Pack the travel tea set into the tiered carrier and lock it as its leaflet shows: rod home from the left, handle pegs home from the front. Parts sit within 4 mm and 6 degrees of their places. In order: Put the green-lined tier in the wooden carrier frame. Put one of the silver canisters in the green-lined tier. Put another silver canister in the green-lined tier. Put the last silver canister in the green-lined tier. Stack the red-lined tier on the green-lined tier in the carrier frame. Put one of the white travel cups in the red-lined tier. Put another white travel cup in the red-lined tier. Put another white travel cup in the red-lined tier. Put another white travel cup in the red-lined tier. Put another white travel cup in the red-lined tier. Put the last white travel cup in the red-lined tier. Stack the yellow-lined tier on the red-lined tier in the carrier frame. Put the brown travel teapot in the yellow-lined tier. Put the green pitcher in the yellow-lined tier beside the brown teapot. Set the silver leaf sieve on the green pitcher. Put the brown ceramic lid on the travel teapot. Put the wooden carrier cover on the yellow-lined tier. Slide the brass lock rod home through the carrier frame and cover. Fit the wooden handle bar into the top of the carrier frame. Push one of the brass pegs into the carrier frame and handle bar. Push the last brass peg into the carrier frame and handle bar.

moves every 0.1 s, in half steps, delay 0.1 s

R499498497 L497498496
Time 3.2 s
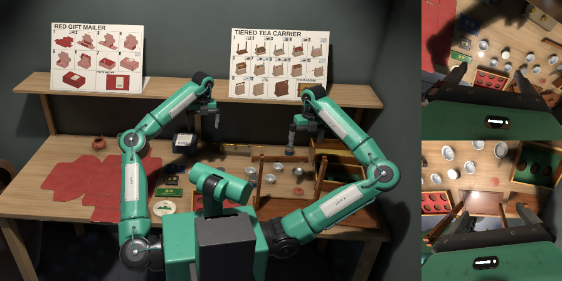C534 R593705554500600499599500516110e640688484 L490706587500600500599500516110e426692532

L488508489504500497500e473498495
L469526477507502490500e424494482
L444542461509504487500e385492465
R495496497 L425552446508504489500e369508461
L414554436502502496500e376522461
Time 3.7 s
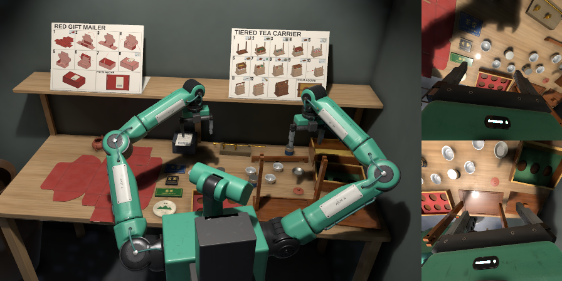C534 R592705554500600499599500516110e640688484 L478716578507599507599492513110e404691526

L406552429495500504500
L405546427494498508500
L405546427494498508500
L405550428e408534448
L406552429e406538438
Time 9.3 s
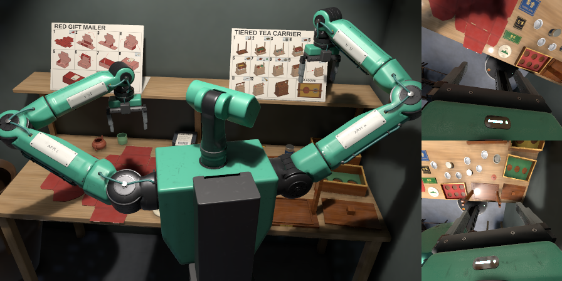C534 R592634554500600499599500516110e640618484 L423676536500600501599500516110e348646485

hold
R499496497 L499496497
hold
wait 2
B501503495
B503511484
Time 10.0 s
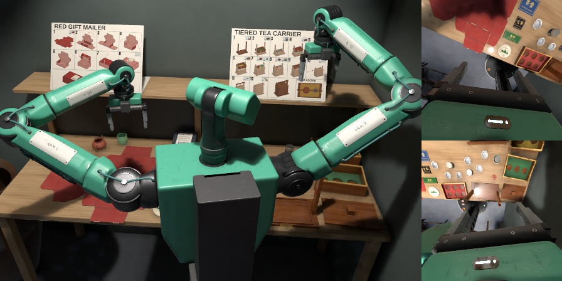C534 R592634554500600499599500516110e640617484 L423676536500600501599500516110e348646486

B505520469
B507529456
B510536445
B512542436
B513545430
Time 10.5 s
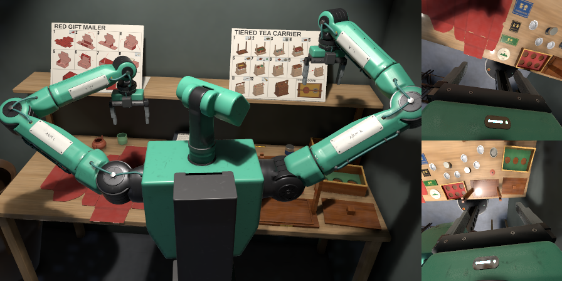C534 R593633539500600499600500499110e628617462 L423676551501600501600499498110e341646514

B514548425
B514547426
B513544432
B512541437
B509534447
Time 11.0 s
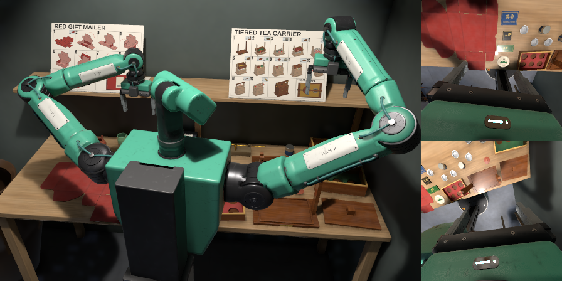C534 R590634517500600499596500473110e604617433 L429676572501600500596499472110e341646558

B507527458
B505518472
B502509486
hold
hold
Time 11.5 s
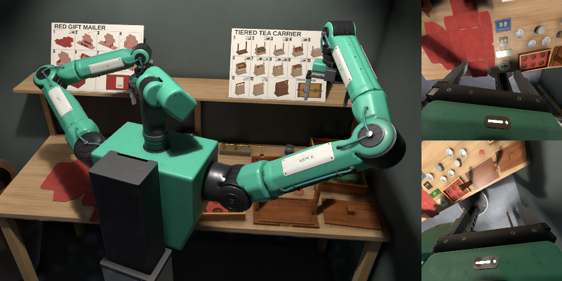C534 R588634509499600499593500464110e594617424 L433676579501600500593499463110e343646573

hold
hold
hold
hold
R503500495500502500500
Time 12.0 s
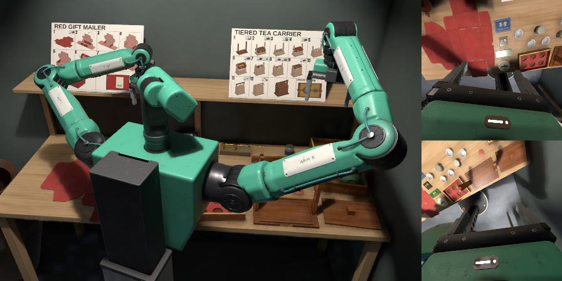C534 R588634509499600499593500464110e594617424 L433676579501600500593500463110e343646573

R514504491502508501500
R528508490504514500500
R542514486504520500500e505516482
R551520482506526501500e505520478
R560526478506532501500e510530473
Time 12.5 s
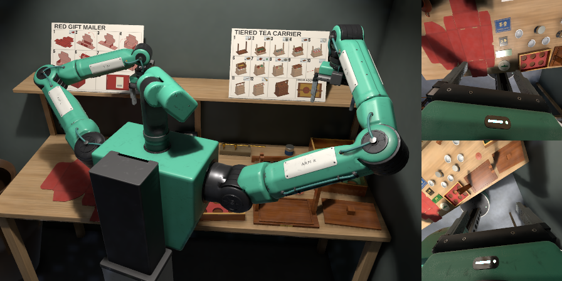C534 R596636507499600502588502453110e596622420 L433676579501600500593500463110e343646573

R571534474508536502500e512538473
R580544473507540504500e513544471
R586556471507544504500e517550473
R589568470504548505500e519558474
R589580470503550504500e520564479
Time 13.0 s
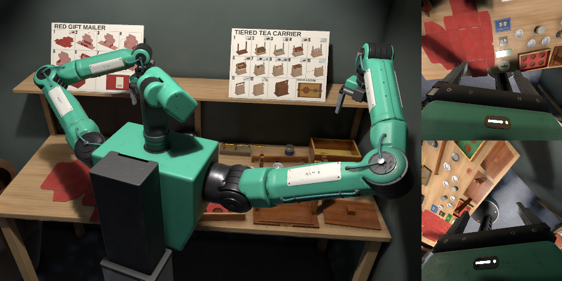C534 R619651499497600509561509422110e601635412 L433676579501600500593499463110e343645573

R587592474502550505500e520568484
R581602480502548505500e522570489
R576612486499548506500e522572496
R566618495495546504500e525576509
R558624506494542503500e526578519
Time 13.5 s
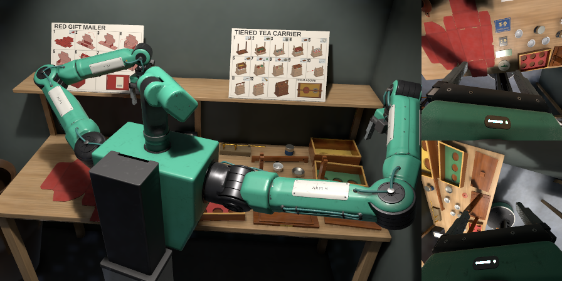C534 R641679495496599511520512403110e606655410 L433676579501600500593500463110e343646573

R550628518493540501500e528580529
R538626527489536499500e526572537
R528620537488532496500e525564543
R519614544489530494500
R513604552490526490500e523558555
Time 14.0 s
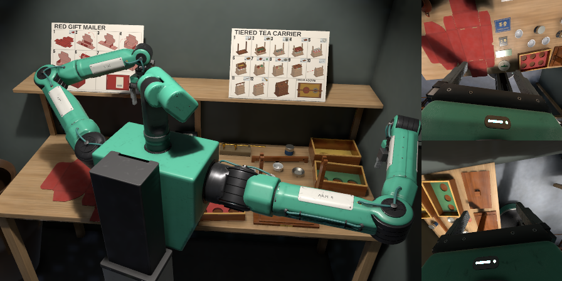C534 R652713503498600503487503401110e613673419 L433676579501600500593500464110e343646573

R509592555489522487500e520546561 Le502496501
R506578557490518485500e517536561
R504568564492516482500e516528568
R502558564493512480500e513522568
R499542556494510481500e510510558
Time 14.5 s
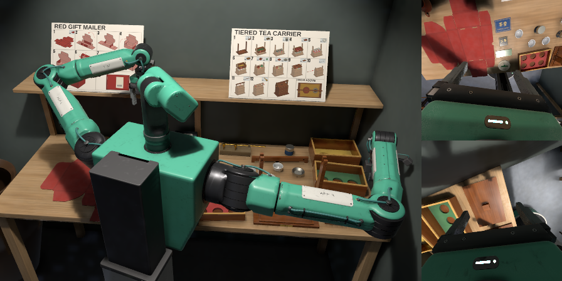C534 R654734519511599493471497404110e617682435 L433676579501600500593500463110e343645573

R499532552494508481500e507508558
R502520547496506482500e506504553
R501516541498504483500e504502548
R502508535498502483500e502498538
R501504528499502486500e502494530
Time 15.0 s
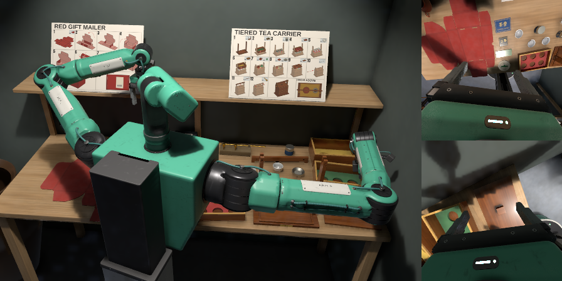C534 R655741531526596488465498406110e618683448 L433676579501600500593500464110e343645573

R500502521501502489500e501496523
R500500513499502493500e500500521
R499498506
R497498501501500498500
hold
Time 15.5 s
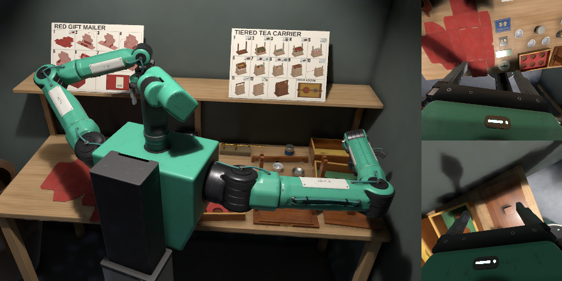C534 R656742535532594487464500407110e618682451 L433676579501600500593500463110e343645573

hold
hold
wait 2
R496496498
R497494496
hold
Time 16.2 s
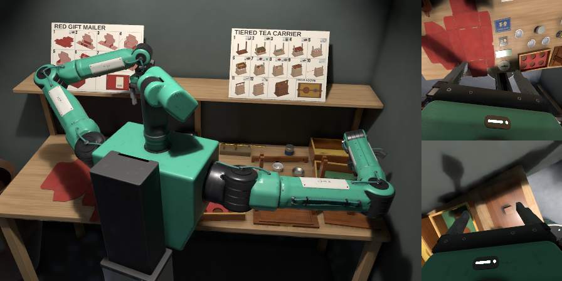C534 R655742534532594488464500407110e618682451 L433676579501600500593500464110e343645573

hold
hold
R484512525503494511460
R468526555506488523460
R455536580508482532460
R450540589510480537460
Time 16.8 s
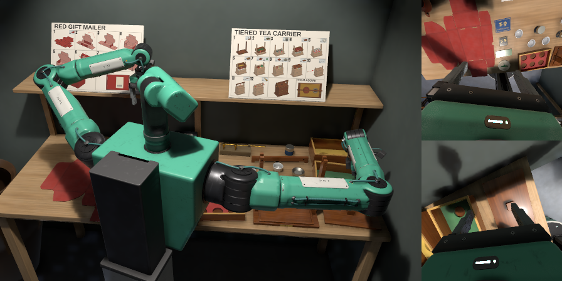C534 R651746542521597492470499405070e618684459 L433676579501600500593500464110e343645573

R454536577510482532460
R467524553507488524500
R482510525505494512500
R494500506503498504500
R498496499
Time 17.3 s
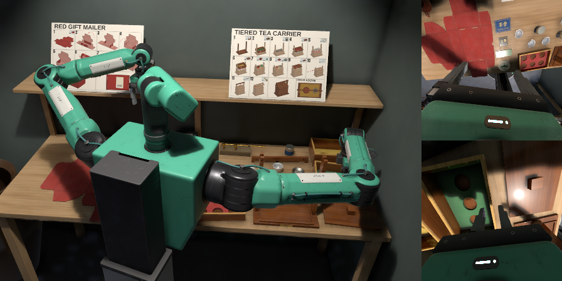C534 R643753557500600499481499402030e616688469 L433676579501600500593500463110e343645573

hold
hold
hold
hold
R496516498
R496536498502502501500
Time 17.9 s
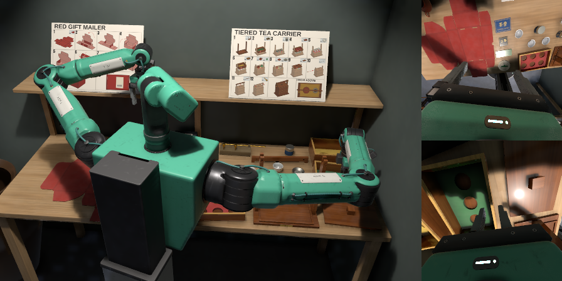C534 R643754557500600500481500402030e616689469 L433676579501600500593500464110e343645572

R496544498
R498540499
R498536499500500500500
R499530497
R497516496
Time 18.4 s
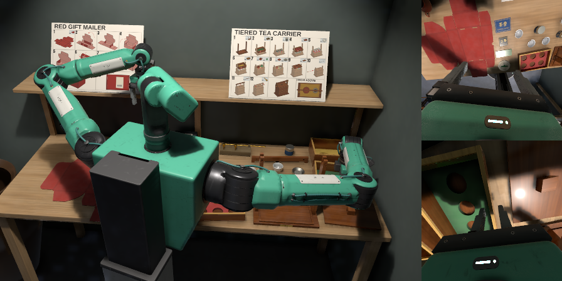C534 R643765557499600500480500402030e615693470 L433676579501600500593500464110e343645572

R496504498
hold
R498498499500500500470
hold
hold
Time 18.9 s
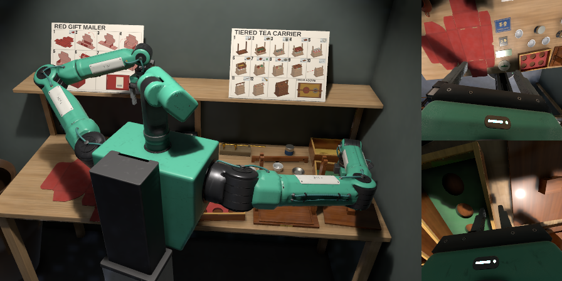C534 R643766557499600500480500402007e615693471 L433676579501600500593500463110e343645572

hold
hold
hold
R495468497
R487436495
R464410492503498499500
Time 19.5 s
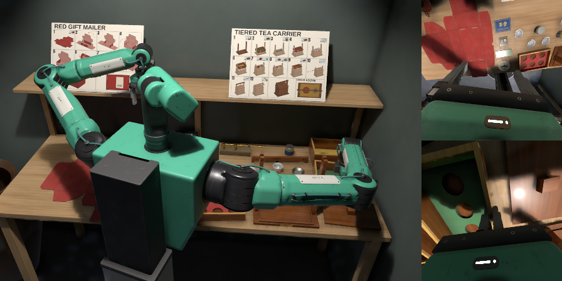C534 R641758557499600499480499402007e616691469 L434676579500600500593500464110e343645572

R437400482503496499500e511460463
R424400477
R419402477502496501500
R417402478502494501500
R417404478
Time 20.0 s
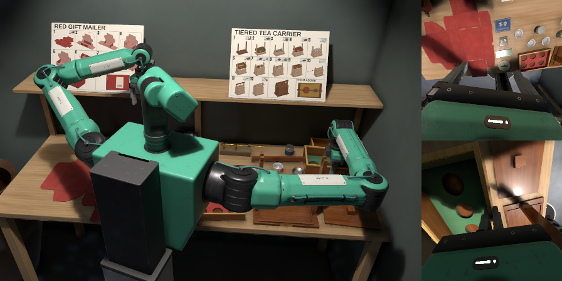C534 R620733551500600499485499401007e618682459 L433676579501600500593500464110e343645572

R417404476502496501500
R416402475502496501500
R416402475503496499500
R414404474503496499500
R412408473502496501500
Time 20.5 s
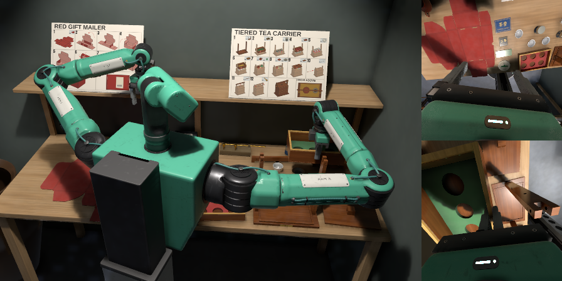C534 R599709544500600499489499401007e618677456 L433676579501600500593500464110e343645573

R412408473502496501500e499472515
R412410473502496501500e499468520
R417416473502496501500
R433434477503496499500e497474523
R454452484e496466512
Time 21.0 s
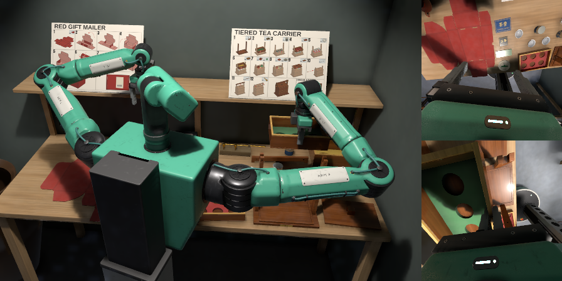C534 R580690538500600499492499400007e618669461 L433676579501600500593500464110e343645573

R475472491
R490486497502500501500
hold
hold
R498496499
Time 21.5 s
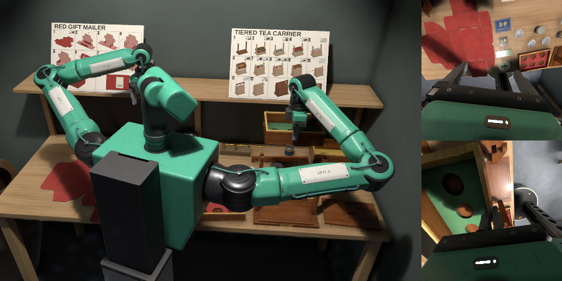C534 R577687537500600499492499400007e617666462 L433676579501600500593500463110e343645573

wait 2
R496496473504500500500
R493496446
R493494428
R493494424
R492494426
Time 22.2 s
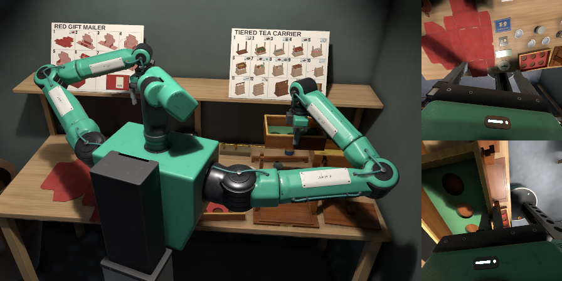C534 R576687525500600500492500400007e618668449 L433676579501600500593500463110e343645572

R490496429501500503500
R492504439
R493514453502500505500
R496520473502500505500
R498522490502500505500
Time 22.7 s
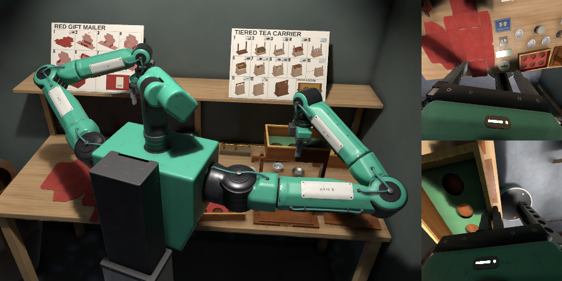C534 R575690510497600500493500400007e617671434 L433676579501600500593500464110e343645573

R498520499
R498514499
R498508499
R499506497502500496500
R498506499501500494500
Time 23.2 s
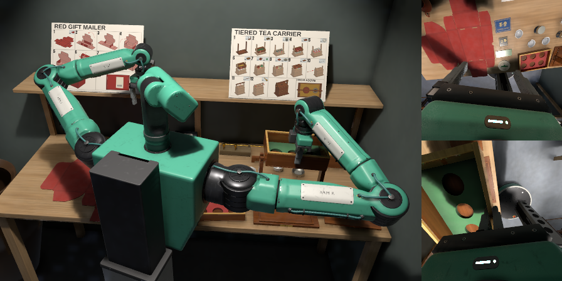C534 R575695510495600500492500400007e616672432 L433676579501600500593500463110e343645573

R496506500501500494500
R496502500502500496500
hold
hold
R499518497503500499500
